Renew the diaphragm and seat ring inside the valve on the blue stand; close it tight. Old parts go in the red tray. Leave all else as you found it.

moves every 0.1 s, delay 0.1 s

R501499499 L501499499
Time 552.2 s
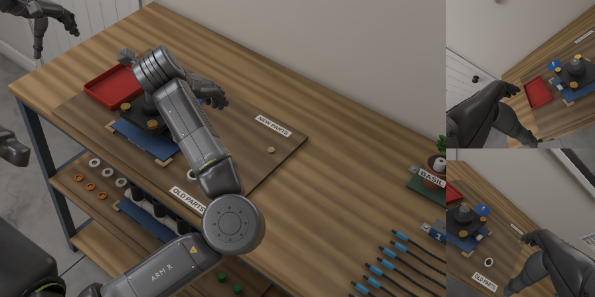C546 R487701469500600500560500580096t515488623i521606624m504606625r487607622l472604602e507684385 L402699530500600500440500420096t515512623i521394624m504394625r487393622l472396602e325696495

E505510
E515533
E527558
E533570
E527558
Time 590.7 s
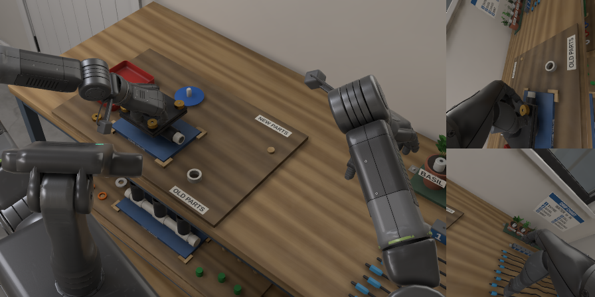C546 R569681420500600500577500564096t515488623i521606624m504606625r487607622l472604602e564665333 L459735499497593537400500492011t515471625i516435625m506457574r490460566l478461560e372655453

Lt501490497i502510497m500500497r500500497l501500497
Lt501486496i502514496
Lm500500497r500500497l501499497
L500498499500496500500t501486496i502513496m500500497r500500497l501500497
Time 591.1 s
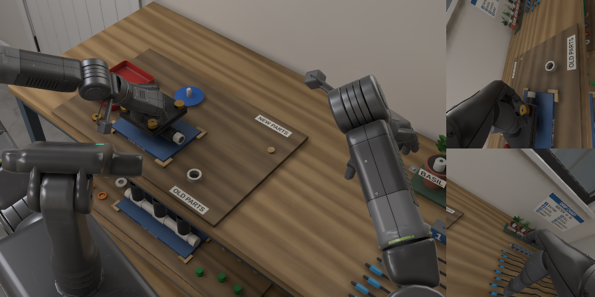C546 R569681420500600500577500564096t515488623i521606624m504606625r487607622l472604602e565665333 L459735499497593537400500492009t515469624i516436625m506457572r490460564l479461557e372655453

L501498499500488500500i502513496m500500497l500500498
L502498498500482500500m500500497r500500497l500500498
L502498498500479500500m500500497l500500498
L502497500500478500500m500500497r500499497l500499498
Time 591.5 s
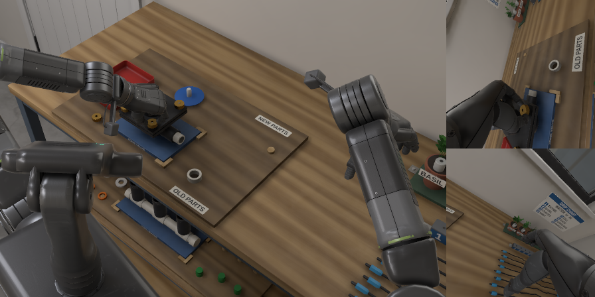C546 R569681420500600500577500564096t515488623i521606624m504606625r487607622l472604602e565665333 L459735499491593536403500475008t515469624i515436625m507456568r490460560l479460554e374653454

L501497500501478500500
L501493500501483500500m500500497r500499498l500499498
L501486499
L502484494500502500500
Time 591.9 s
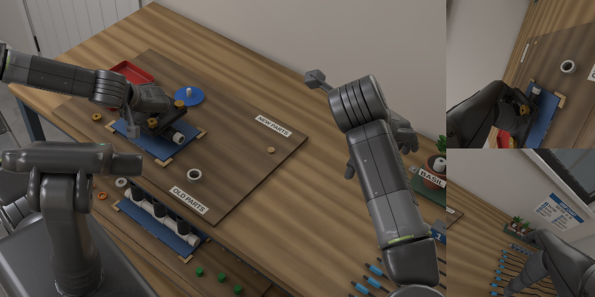C546 R569681420500600500577500564096t515488623i521606624m504606625r487607622l472604602e564665333 L459734499482593533412500453008t515469624i515436625m507456565r490459558l479459552e376656457

L503489485500512500500m500499499r499499499l500499499
L504502475500524500500
L506516466500535500500
L507524464500538500500
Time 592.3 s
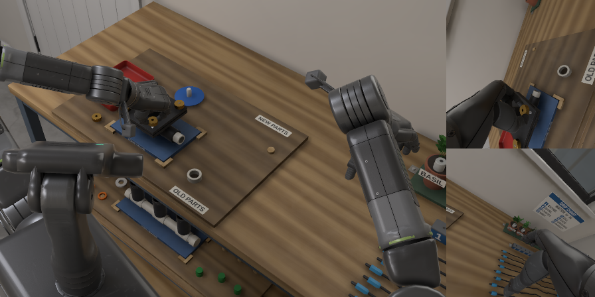C546 R569681420500600500577500564096t515488623i521606624m504606625r487607622l472604602e564665333 L461731493489592536404500471009t515469624i515436625m507455563r490458556l478458551e372654453

L507525469499534500500
L506525474499529500500e512493505
L505525478500527500500e500516512
L504531480500526500500e486546519
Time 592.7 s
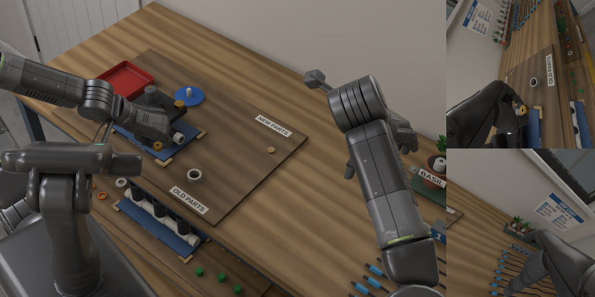C546 R569681420500600500577500564096t515488623i521606624m504606625r487607622l472604602e564665333 L463740483504593537401500512009t515469624i515436625m507455563r490458556l478458551e375652454

L503536483500525500500e481559520
L502532488500517500500
L501520495
L500509497500502500500
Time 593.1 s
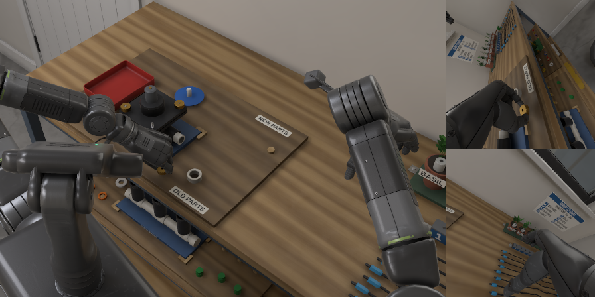C546 R569681420500600500577500564096t515488623i521606624m504606625r487607622l472604602e564665333 L465754476516593534409500542009t515469624i515436625m507455563r490458556l478458551e370671461

L501501498
hold
hold
hold
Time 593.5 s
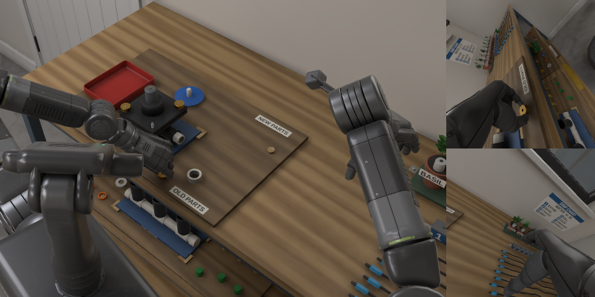C546 R569681420500600500577500564096t515488623i521606624m504606625r487607622l472604602e565665333 L465756476516593534410500543009t515469624i515436625m507455563r490458556l478458551e370672461

hold
L500499499t502480493i503519493m500500501r500499500l500500501
Lt505462481i507536481m500500502r500500501l501501502e497506500
Lt509447463i512550462e493513499
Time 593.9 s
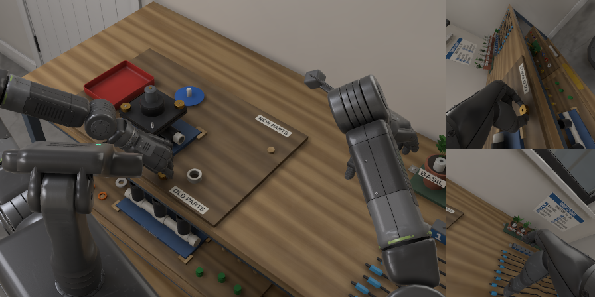C546 R569681420500600500577500564096t515488623i521606624m504606625r487607622l472604602e564665333 L465756476516593534410500543008t515469624i515437625m507455563r490458556l478458551e370673461

Lt510446460i513552459m500499500l501500500e492518499
Li514553457r500499499l500499499e493518499
Lt507458469i515561453m500500499e492515498
Lt503470479e493514498
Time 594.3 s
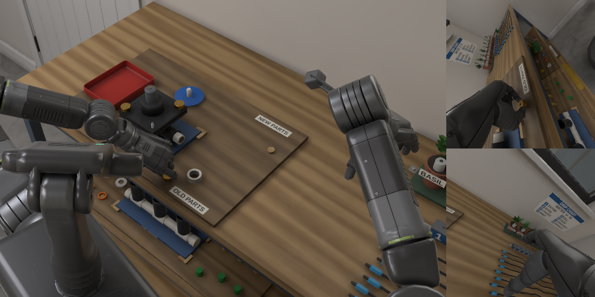C546 R569681420500600500577500564096t515488623i521606624m504606625r487607622l472604602e565665333 L465756476516593533410501543000t520446615i513418624m507455564r490457557l478458551e367680461

Lt500478485i516571459m500500499e496513499
L501498499501499500500t498483490i514567467m500500499r500499499l500500499
Lt496488493i512562474m500499498r500499498l500499498
L500499499500499500500t495492496i510556481m500499497r500499498
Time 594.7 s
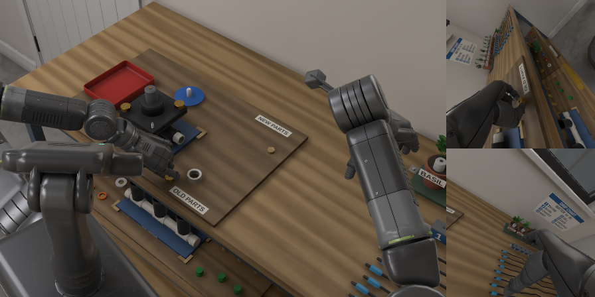C546 R569681420500600500577500564096t515488623i521606624m504606625r487607622l472604602e564665333 L465756476516593534410500543000t520448617i513418623m507455563r490457556l478458551e365683460

L500499499t495493496i508547486r500499498l500499498
Lt496493497i505534491m500499498r500499498
Lt500489497i503519495m500499498l500499498
L500493499t504491498i501504499l500500499
